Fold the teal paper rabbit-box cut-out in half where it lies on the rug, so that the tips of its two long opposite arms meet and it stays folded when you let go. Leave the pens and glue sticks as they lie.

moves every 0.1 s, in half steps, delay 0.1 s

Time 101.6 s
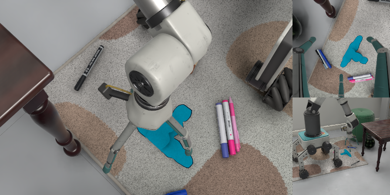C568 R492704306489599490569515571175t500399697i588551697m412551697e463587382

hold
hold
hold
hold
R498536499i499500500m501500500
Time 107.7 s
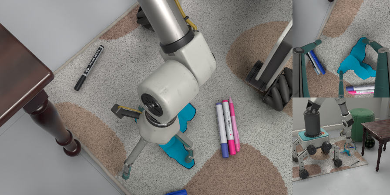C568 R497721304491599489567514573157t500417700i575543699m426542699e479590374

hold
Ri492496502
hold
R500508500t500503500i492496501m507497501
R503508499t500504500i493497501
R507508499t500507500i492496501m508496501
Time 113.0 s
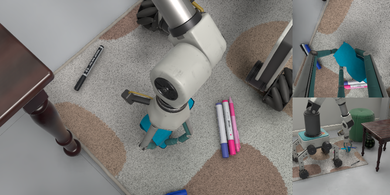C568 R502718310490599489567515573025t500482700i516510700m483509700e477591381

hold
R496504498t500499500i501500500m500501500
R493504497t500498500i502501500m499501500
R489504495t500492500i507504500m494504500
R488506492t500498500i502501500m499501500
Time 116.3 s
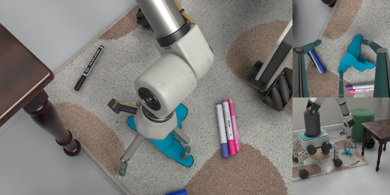C568 R495718305490599489566515573151t500418699i571541700m429541699e475590377

R513486491500488500500t500505500i495497500m505497500
R515492487500486500500t500505500i496498500m505497500
R516498485500486500500t500505500i496498500m505497500
R513510486t500504500i496498500
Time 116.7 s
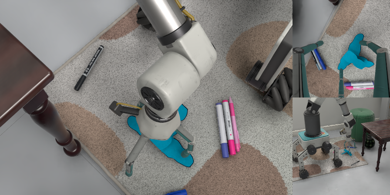C568 R497716304491599488561515578137t500426699i565538700m436537699e474589377

R509520491t500504501i496497501m505497501
R504526495t500510501i488493501m513493501
R501530498t500500499i499499500m499500500
R501526498t500497499
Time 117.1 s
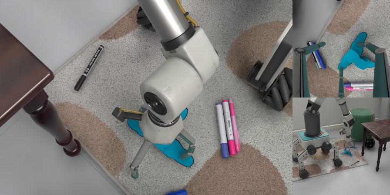C568 R499718302491599488559515579116t500434700i556533700m446531700e476589375

R500522500m493504499
R500516500
hold
hold
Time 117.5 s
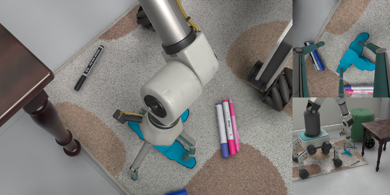C568 R499721302491599488559515579129t500429699i561535700m439535699e479590373

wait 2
Ri500501500
hold
R500506500
R500508500t500502500i499500500m502499500
R501508503t500508501i491496501m509495501
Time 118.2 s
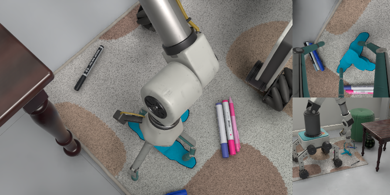C568 R499721302491599488559515579129t500429699i561535699m439535699e480590373

R503508504t500514501i483491501m517490501
R502508505t500521500i472485500m528484500
R502508505t500518499i474486499m524487499
R502508505t500497500i501502500m496503500
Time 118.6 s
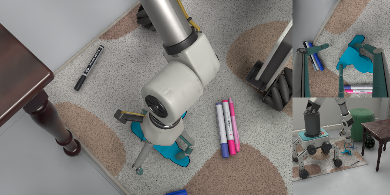C568 R499722303491599489559514579085t500449700i543524700m460523700e480590373

R503506504t500490500i513509500m484510500
R503506504i517511500m481512500
Ri512508500m487508500
Ri509507500m491506500
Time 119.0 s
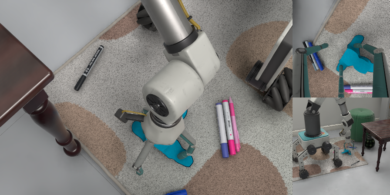C568 R500721303491599488559515579103t500442700i549528699m449529699e480590374

Rm494504500
Rm497503500
Ri504504500
R500508504501498503500t500503500i497499500m503499500
R503506508504498506500i495498500m505498500
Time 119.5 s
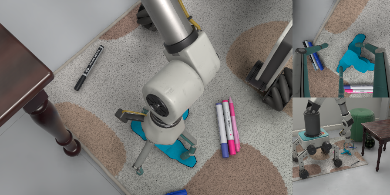C568 R500721303491599488559515579108t500442700i553530699m445531699e480590374

R505504509507498510500t500505500m510495501
R502500510511500514500t500505500i495497501m507499501
R497500512514500518500t500505500i495497501m511497501
R497500512517500521500t500505500i495497500m512497500
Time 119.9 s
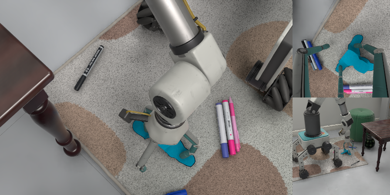C568 R500721304488599491558514580097t500448700i547527699m448527699e482590373

R497502512518500522500t500505500i492496500m512496500
R495502511518500522500t500505500i496498500m511497501
R496502509516500518500t500504500i496498500m506500501
R494504508i497498500m506500501
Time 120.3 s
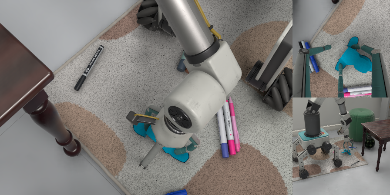C568 R500720306479598500557513581081t500455700i541523700m457522699e488589368

Rt500503499i495497499m506500500
Rt500510498i487493498m514495499
Rt500517497i480489496m522490497
Rt500497501i503502501m499502501
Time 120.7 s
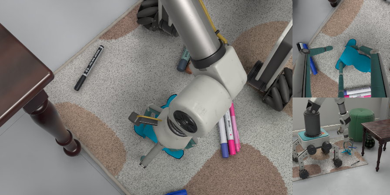C568 R499720307475597503556512582061t500463698i531518698m467518698e491589366

Rt500490502
hold
hold
Rm495503500
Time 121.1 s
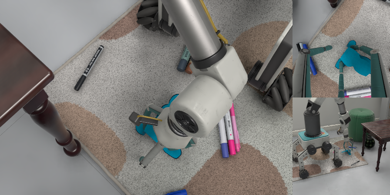C568 R499720307474597503556512582071t500457699i537521700m466520699e492589366

hold
Rm494503501
hold
Rt500501500i499500500m498501501
R501502503498500499500i498499500m501500501
R499496506496502498500t500507499i491495499m508495499
R499490511494504495500t500503500i497498500m502499500
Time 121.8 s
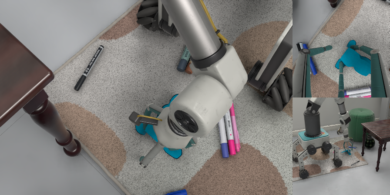C568 R499720307475597503556512582070t500458699i536521700m465520700e491589366

R499486511490506493500t500505500i496497500m504498500
R501486512489506490500t500504501i496498501m504498501
R500486513488506488500t500505500i495497500
R500488513488506488500t500509500i495498500m504498500
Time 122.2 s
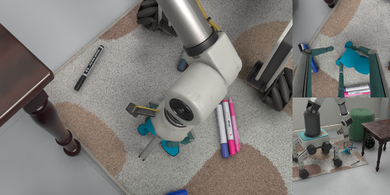C568 R499718309479598499559514580055t500465700i530517700m471517700e484590371

R499488513486508487500t500506500i494497500m505497500
R500490509488508488500t500505500m505497500
R500492509488508488500t500505500i495497500m505497500
R501494507489508490500t500505500i495497500m505497500
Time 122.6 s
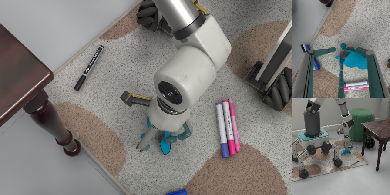C568 R500715311485599493563515576041t500473700i523514700m477513700e476590379

R501494507493506492500t500505500i495497500m505497500
R500496504495504496500t500505500i495497500m505497500
R504498502t500505500i496498500m504498500
Rt500506499i492496498m508496498
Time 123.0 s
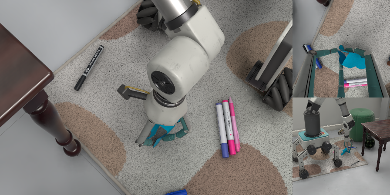C568 R500714311489599489566515574027t500480699i517510700m483510700e473590383

Rt500501500i499499500m501500500
hold
Ri502501501m498501501
hold
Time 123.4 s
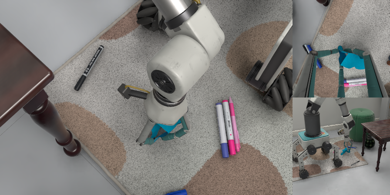C568 R500714311489599489566515573023t500482699i515509700m485509700e472590384

hold
R496504500t500496500i503502500m497502500
R490508498t500498500i502501500m498501500
R487510494t500493500i506504500m494504500
R488512492t500498500i502501500m498501500
R491512491t500494500i506503500m494503500
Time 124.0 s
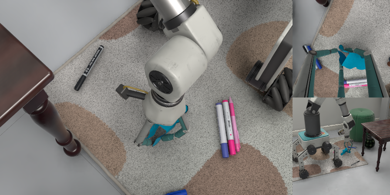C568 R499715311489599489566515573030t500478699i519511700m482511700e472590383

R491510491t500498500i502501500m498501500
R492510489t500493500i506504500m494504500
R492508489t500498500i501501500m498501500
R493504488t500494500i505503500m494503500
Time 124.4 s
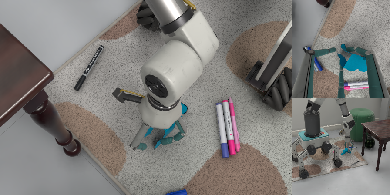C568 R497716310489599489566515573042t500472700i524513700m476514700e473590382

R492502489t500498500i502501500m498501500
R493500490t500493500i506504499m494504499
R494498493t500490500i509506499m491505499
R497496496496500503500t500485500i513508500m487508500
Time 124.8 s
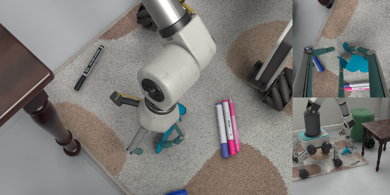C568 R496716308489599489566515573053t500467700i528516700m471516700e473590381

R502490501493500506500t500499500i501500500m499501500
R507484510489500510500t500499500i502500500m499501500
R513474515484500515500t500497500i503502500m497501500
R519472520481500517500t500488500i510506500m490505500
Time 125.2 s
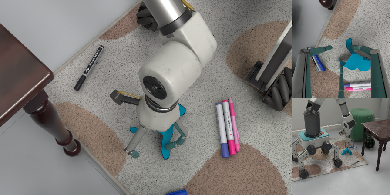C568 R496715308488598487566518573072t500458700i536521700m463521700e472590382

R522472524478500518500t500485500i513508500m487508500
R517480517482500516500t500487500i512507500m488507500
hold
R504496502
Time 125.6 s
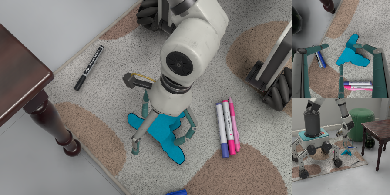C568 R498710311478595476563532570103t500442700i550529700m450529700e473592390

hold
hold
hold
R496508498501496503500t500504500i496498500m504498500
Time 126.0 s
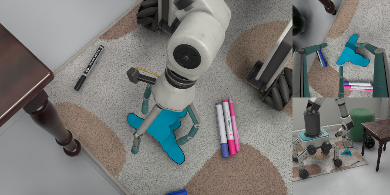C568 R499709311477594474563535570109t500439700i553531700m447530700e473592391

R493514497500494504500t500505500i494496500m506497500
R492518494497492505500t500501500i499499500m501499500
R492518494495492506500t500504500i497498500m503498500
R494518495t500505500i496498500m504498500
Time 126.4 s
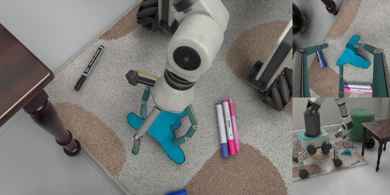C568 R498710310476593473560536571100t500443700i548528700m451528700e474592390

R495516496496494505500t500507500i494496500m506496500
R499512497t500505500i496498500m504498500
R500510500499498502500t500505500i496498500m504498500
R502506501t500505500i496498500m504498500
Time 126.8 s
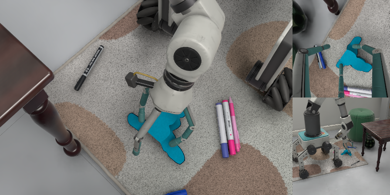C568 R497713309474592470557539572088t500450700i543525700m456525700e475592389

Rt500502500
Rt500509499i489493499m511493499
Rt500503500i497498500m503498500
Rt500499500i501501500m499501500
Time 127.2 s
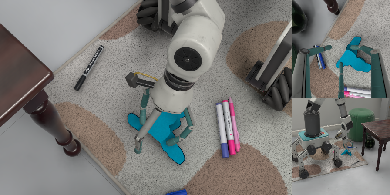C568 R497713310474592471557539572069t500458699i535520699m465520699e475592389

hold
Rt500498500
Rt500503500i498499500m502499500
R502504501t500507499i492495499m508495499
R501504503t500502500i498499500m502499500
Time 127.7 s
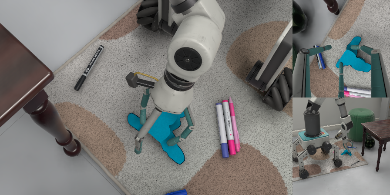C568 R497713310474592471557539572076t500456700i538522699m462522699e475592389

R503504504t500501500i499500500m501500500
R503504504t500508499i491495499m509495499
R503502504t500502500i498499500m502499500
R504502506t500504500i496498500m504498500
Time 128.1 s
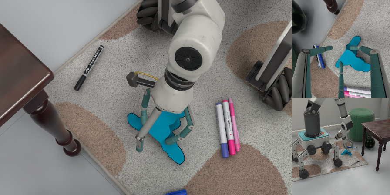C568 R497713310474592470557539572063t500462699i532519699m467519699e475592390

R504500506i498498500m502499500
R504498506t500511498i486492497m514492497
R505498504t500503500i497498500m503498500
R505498504t500501500i498500500m502499500
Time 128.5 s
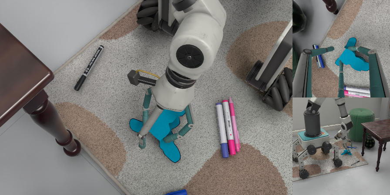C568 R498713311474592470557539572051t500468699i527515699m473516699e475592390

Rt500509499i489494498m511494498
Rt500501501i501501501m499501501
R500500500
hold
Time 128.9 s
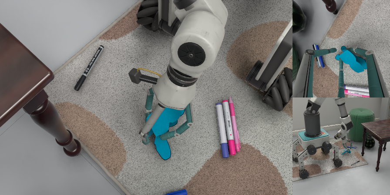C568 R498712311474592470557539572033t500475698i518511698m481511698e475592391

hold
hold
hold
R497502496t500497500i502501500m498501500
R496500494
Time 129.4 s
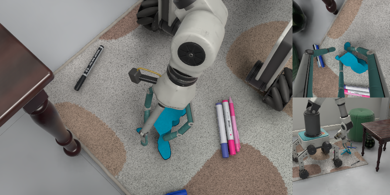C568 R498712312474592471557539572047t500470700i526515700m474515699e475592391

R493500492t500492500i507504500m493504500
R493498490t500498500i502501500m498501500
R494496493t500494500i506503500m494503500
R496492494t500498500i503502500m498501500
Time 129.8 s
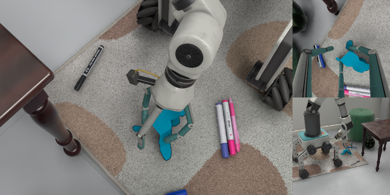C568 R497712310474592471557539572058t500464700i530517700m469518699e475592390

R499490497t500492500i507504500m493504500
R502488501t500489500i510506500m490506500
R503490504t500488500i511506500m489507500
R503490504e480494504
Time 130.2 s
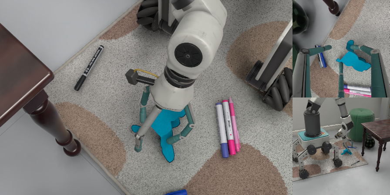C568 R497710310474592470557539572080t500453700i540523700m460523700e473592391

Ri503502500m497502500
hold
hold
hold
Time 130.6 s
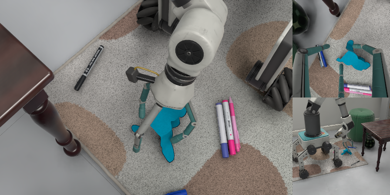C568 R497709310474592470557539572091t500448700i545526700m455526700e472591391

hold
R504500500502506510500t500502500i497498500m503498500
R506498501503514517500t500508499i489494499m510494499
R511494501504520524500t500504500i497498500m503498500
R508494502505522527500t500510499i489494499m511493499
R508494502506518525500t500501500i501501500m499501500
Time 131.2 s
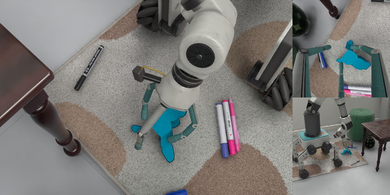C568 R497708311467590473558542570076t500454699i538522699m462522699e477593389

R508496502506514520500i502501500
R505498503502510514500m495503501
hold
R502502501500502504500
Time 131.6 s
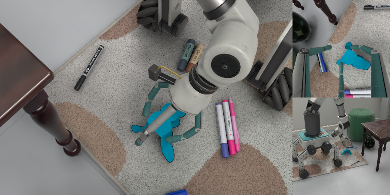C568 R498707311454586479559547566076t500455699i538522699m462523699e486594385

hold
hold
hold
R499504502t500503501i498499501m502498500
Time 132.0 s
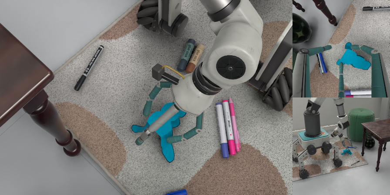C568 R498707312453586479559548565077t500455699i539522699m461523700e487594384

Rt500504500i495497500m505497499
R500506504t500514498i482490497m518490497
R503506504t500503500i497498500m503499500
R505506504t500504501i498499501m502499501
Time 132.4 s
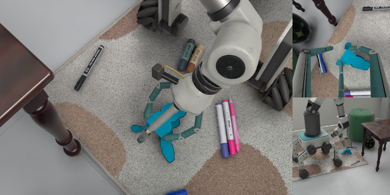C568 R498707312453586479559548565054t500465698i528516698m471516698e487594385

Rt500504500i495497500m505497500
R503506504t500502500i498499500m502499500
R503506504t500505500i496498500m504498500
R505506504i497499501m503498501
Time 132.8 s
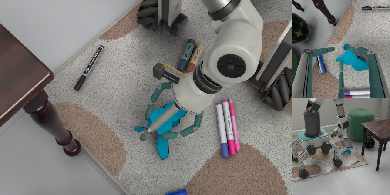C568 R498707313453586479559548565051t500467699i527515699m473516699e488594385

Rt500504500i496498500
R505504503t500504500i496498500m504498500
R505504503t500504500i495497500m505497500
R506502505t500504500m505497500
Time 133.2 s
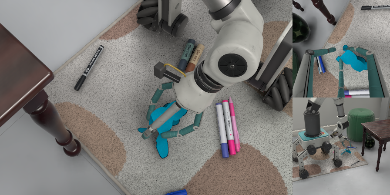C568 R499708313453586479559548565041t500473699i523513700m476513700e488594385

R506500505t500504500i495497500m505497500
R508498506t500504500i495497500m505497500
R508498506t500506500i495497500m505497500
R508498506i495497500m505497500
